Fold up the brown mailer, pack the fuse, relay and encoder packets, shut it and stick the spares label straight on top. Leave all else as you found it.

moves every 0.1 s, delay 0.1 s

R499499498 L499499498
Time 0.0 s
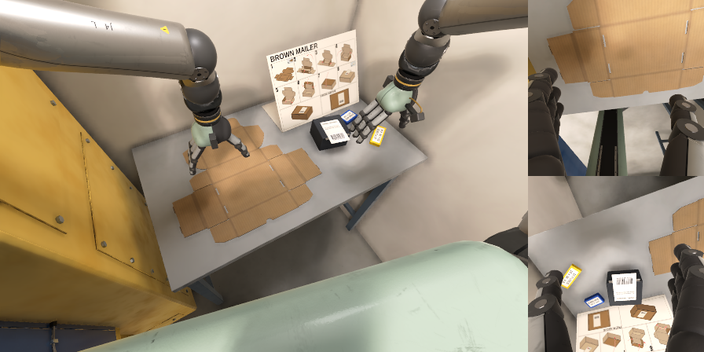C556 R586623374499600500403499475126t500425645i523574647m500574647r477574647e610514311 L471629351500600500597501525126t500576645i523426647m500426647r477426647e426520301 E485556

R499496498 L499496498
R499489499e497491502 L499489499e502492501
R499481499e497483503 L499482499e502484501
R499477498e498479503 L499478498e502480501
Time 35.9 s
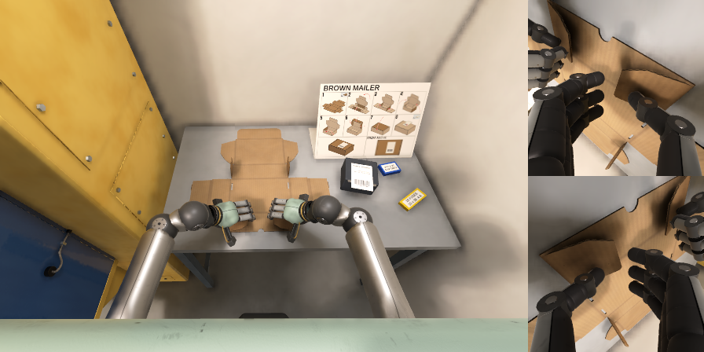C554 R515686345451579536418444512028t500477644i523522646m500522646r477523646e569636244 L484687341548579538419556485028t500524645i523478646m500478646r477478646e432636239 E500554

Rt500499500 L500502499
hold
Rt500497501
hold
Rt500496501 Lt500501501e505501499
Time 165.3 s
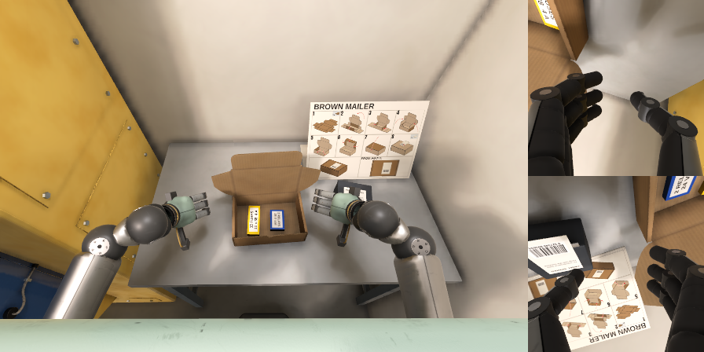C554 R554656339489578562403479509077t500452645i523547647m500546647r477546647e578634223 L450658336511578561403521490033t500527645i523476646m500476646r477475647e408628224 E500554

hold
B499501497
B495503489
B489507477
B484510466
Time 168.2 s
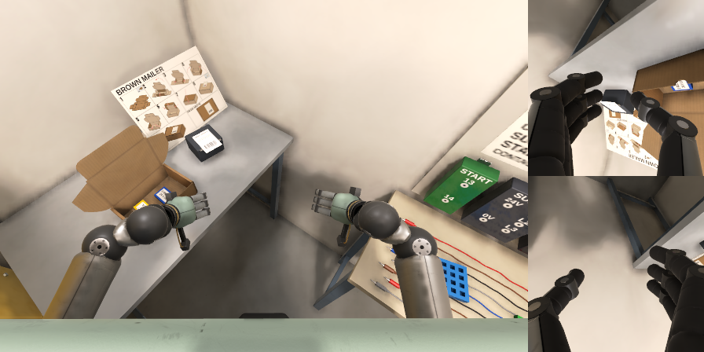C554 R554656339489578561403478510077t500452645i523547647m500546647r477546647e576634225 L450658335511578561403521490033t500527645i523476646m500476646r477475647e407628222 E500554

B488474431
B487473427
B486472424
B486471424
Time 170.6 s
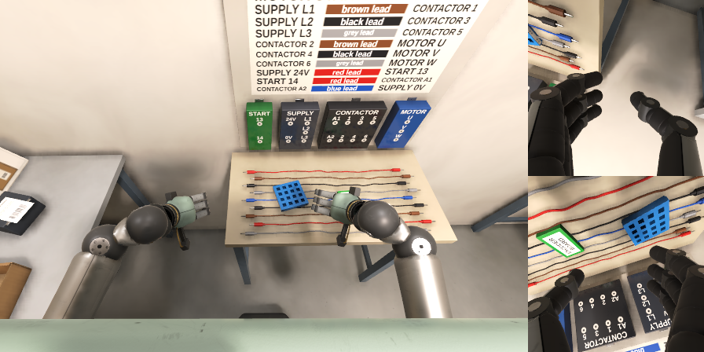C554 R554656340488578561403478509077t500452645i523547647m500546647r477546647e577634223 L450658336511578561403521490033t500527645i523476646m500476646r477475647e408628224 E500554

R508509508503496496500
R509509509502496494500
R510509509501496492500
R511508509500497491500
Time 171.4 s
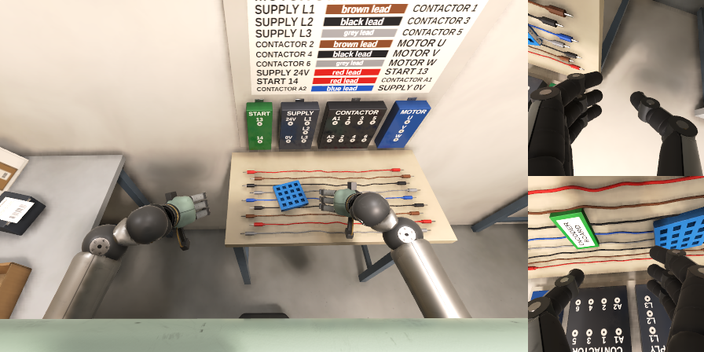C554 R563665348502581558400502501077t500452645i523547647m500546647r477546647e595630231 L450658336511578561403521490033t500527645i523476646m500476646r477475647e408628224 E500554

R516508507488504489500
R517507507486505489500
R516507507484504491500
R516507507483503494500
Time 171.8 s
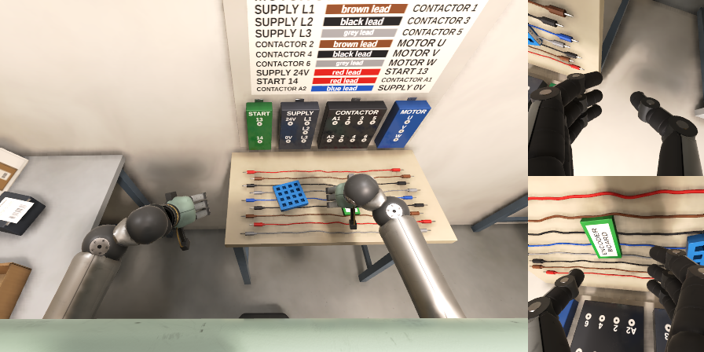C554 R571669352520589541402519505077t500452645i523547647m500546647r477546647e590632244 L450658336511578561403521490033t500527645i523476646m500476646r477475647e408628224 E500554

R515508508484502498500
R514509509486500502500
R514510509488499506500
R513510510490497509500
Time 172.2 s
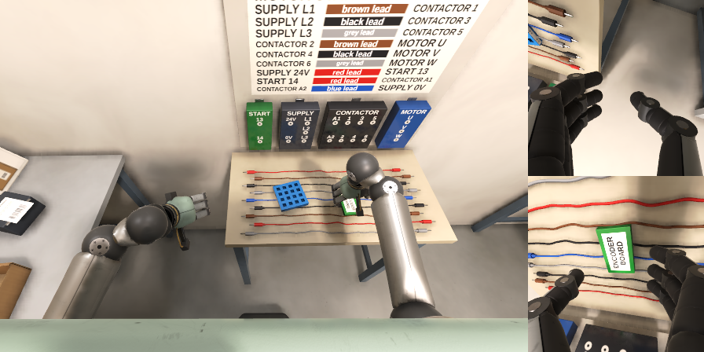C554 R577674355520596519402521500077t500452645i523547647m500546647r477546647e576633256 L450658335511578561403521490033t500527645i523476646m500476646r477475647e408628223 E500554

R511510510493496512500
R509509508495496513500
R505505504498497508500
R501501501
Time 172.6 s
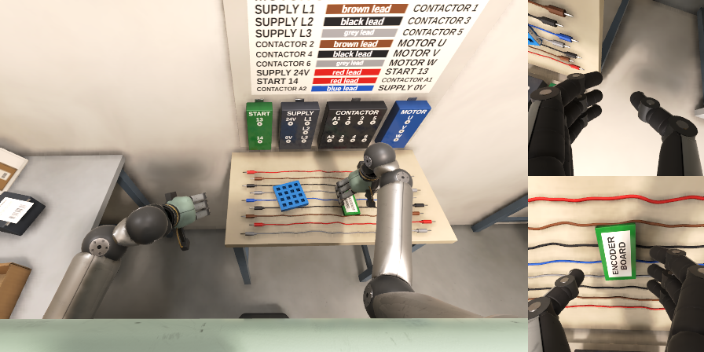C554 R581678359502600509400503493077t500452645i523547647m500546647r477546647e565631267 L450658335511578561403521490033t500527645i523476646m500476646r477475647e408628223 E500554

hold
hold
R500511501
R499523503
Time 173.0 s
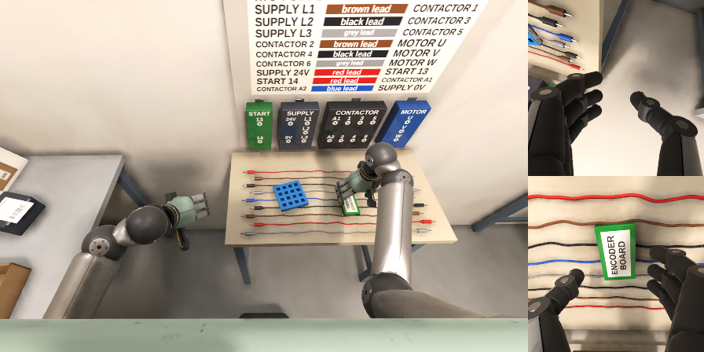C554 R581679360502600510400503493077t500452645i523547647m500546647r477546647e565631268 L450657335511578561403521490033t500527645i523476646m500476646r477475647e408628223 E500554

R500526502
R500523502500499500500
R500517501
R500511500
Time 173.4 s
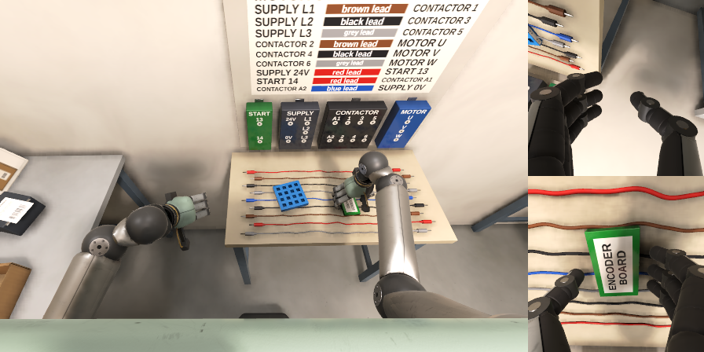C554 R580690361502600509400503492077t500452645i523547647m500546647r477546647e570631268 L450658335511578561403521490033t500527645i523476646m500476646r477475647e408628223 E500554

R500506499
hold
hold
hold
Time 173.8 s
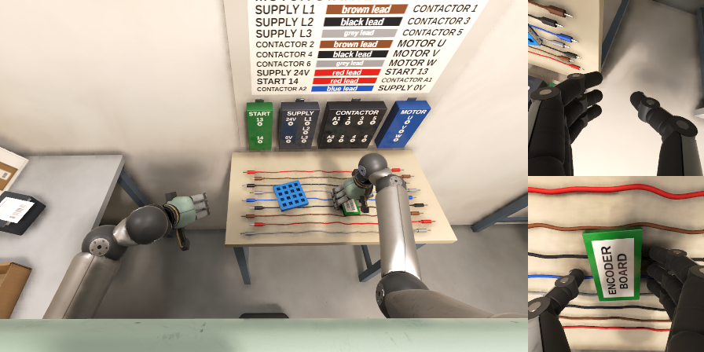C554 R581692362501600509400502492077t500452645i523547646m500546647r477546647e572630269 L450658336511578561403521490033t500527645i523476646m500476646r477475647e408628224 E500554

Rt500501500i500497501m500499500r500498500
R500502499t500505500i500494501m500495500r500495500
hold
Rm500495500r500495500
Rt500504500m500495500r500495500
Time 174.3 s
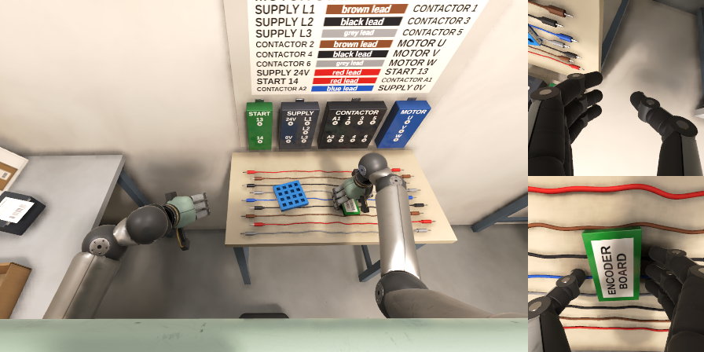C554 R580692362501600509400502492071t500454645i523546646m500543647r477543647e571630269 L450658336511578561403521490033t500527645i523476646m500476646r477475647e408628224 E500554

Rt500505500m500495500r500495500
Ri500499501m500495500r500495500
Rt500505500m500495500r500495500
Rt500505500m500495500r500495500
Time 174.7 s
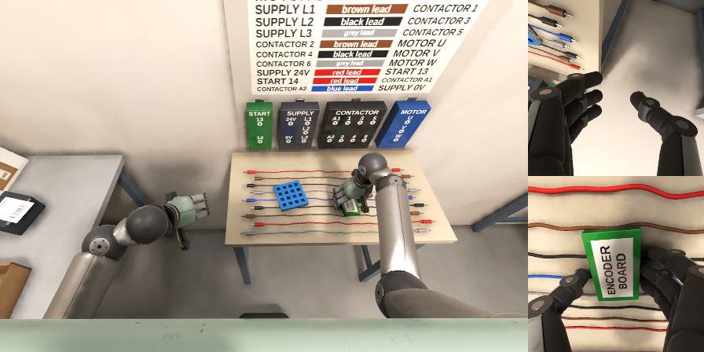C554 R580692362501600509400502492061t500459645i523546646m500537647r477538647e571630269 L450658336511578561403521490033t500527645i523476646m500476646r477475647e408628224 E500554

Rt500505500i500499500m500495500r500495500
Rt500501500m500499500r500495500
Rt500503500i500498501m500498500r500499500
Rt500508499i500495501m500496499r500497499
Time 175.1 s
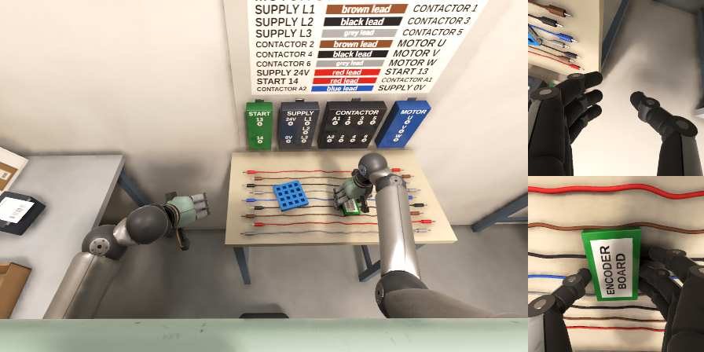C554 R580692362501600509400502492056t500461645i523546646m500534647r477534647e571630269 L450658336511578561403521490033t500527645i523476646m500476646r477475647e408628224 E500554

Rt500513498i500492501m500493499r500495499
Rt500514497i500491500r500493498
Ri500490500m500491499r500492499
Rt500513498m500490498r500491499
Rm500489498r500490499
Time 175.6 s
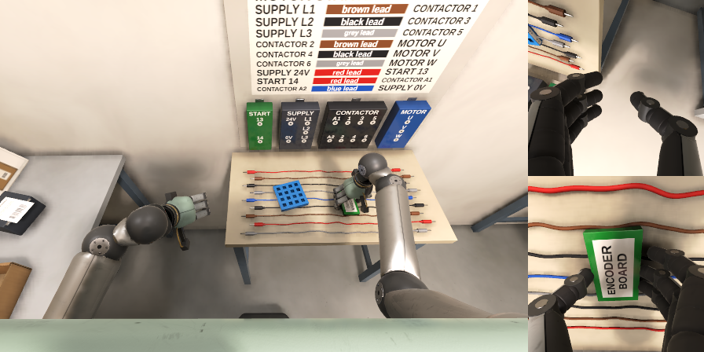C554 R580692362501600509400502492053t500464644i523543646m500535647r477534647e572630269 L450658336511578561403521490033t500527645i523476646m500476646r477475647e408628224 E500554

Ri500496501
hold
hold
R501495497
R501487496
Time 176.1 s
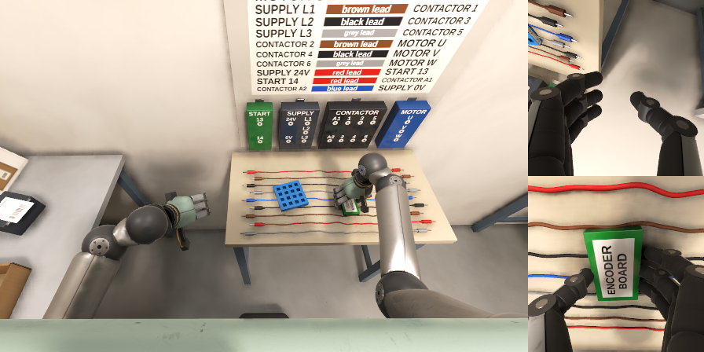C554 R580692362501600509400502492053t500464645i523540646m500534647r477534647e572630269 L450658336511578561403521490033t500527645i523476646m500476646r477475647e408628224 E500554

R500475494i500497499m500490498r500491498
R499467489501501499500
R497466487503503496500
R495470488505505491500
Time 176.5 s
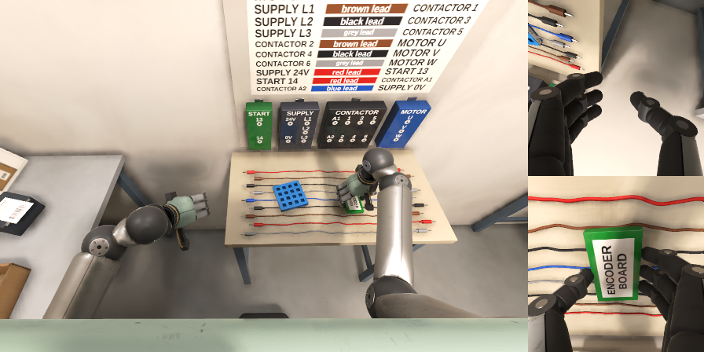C554 R580681358503599510400504493053t500464645i523536646m500534647r477534647e566632266 L450657335511578561403521490033t500527645i523476646m500476646r477475647e408628223 E500554

R493475489507506489500
R491478489510507489500
R489481489512506490500
R487483489514504492500
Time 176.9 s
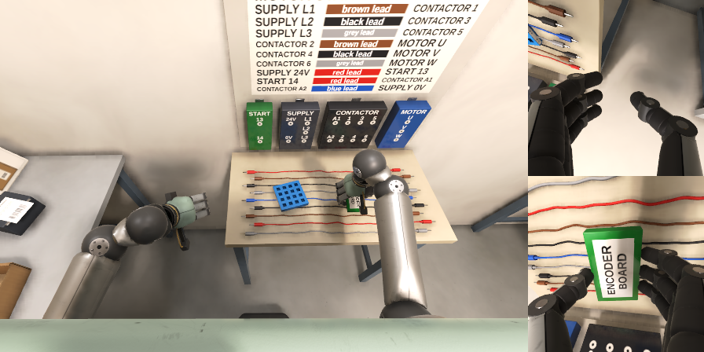C554 R577670354520595522402520505053t500464645i523536646m500534647r477534647e572634257 L450658335511578561403521490033t500527645i523476646m500476646r477475647e408628223 E500554

R486486489517502497500
R485489490519501502500
R484491490518502508500
R484493491517502513500
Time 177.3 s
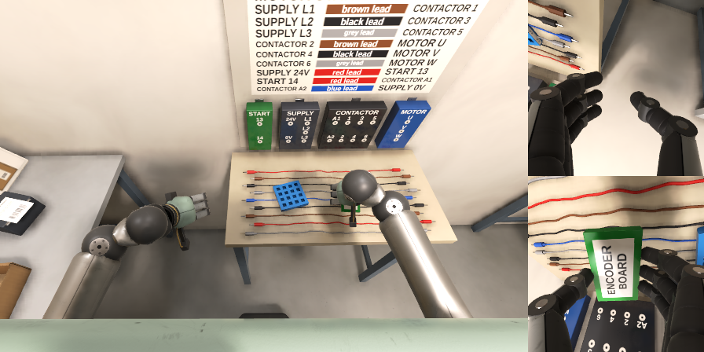C554 R571664350524586545403520514053t500464645i523536646m500534647r477534647e593631246 L450658336511578561403521490033t500527645i523476646m500476646r477475647e408628224 E500554

R484494492515502516500
R484494492513502518500e518490473
R484494492511503520500e500499469
R484494492509505521500e491504469
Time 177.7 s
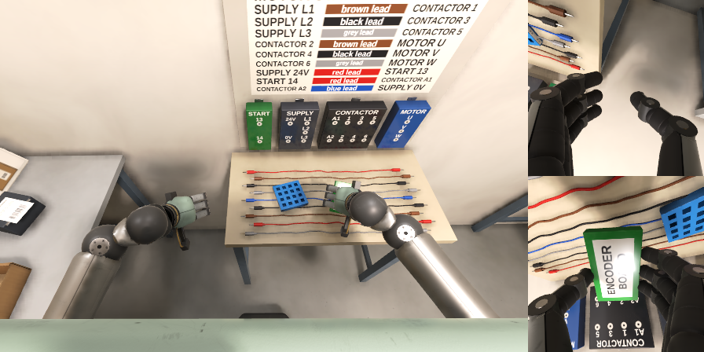C554 R563661347505579562402491519053t500464645i523536646m500534647r477534647e607624236 L450658336511578561403521490033t500527645i523476646m500476646r477475647e408628224 E500554

R486495492505506520500e482508475
R487496492501508519500e476510481
R489495492498509516500
R491494491496510513500
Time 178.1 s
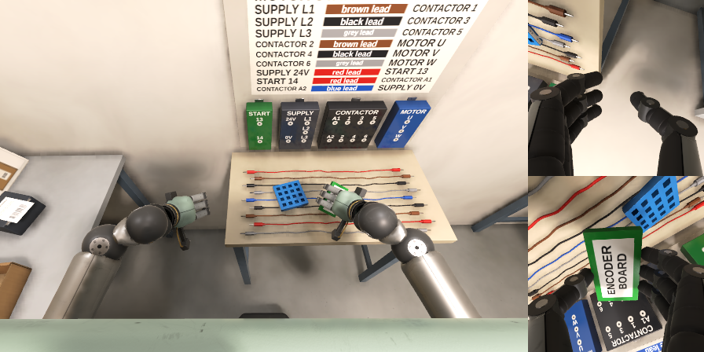C554 R557659344489574566412462528053t500464645i523536646m500534647r477534647e600627225 L450657336511578561403521490033t500527645i523476646m500476646r477475647e408628224 E500554

R492493490494511510500
R494493490493510507500
R497494493496506504500
R499498497
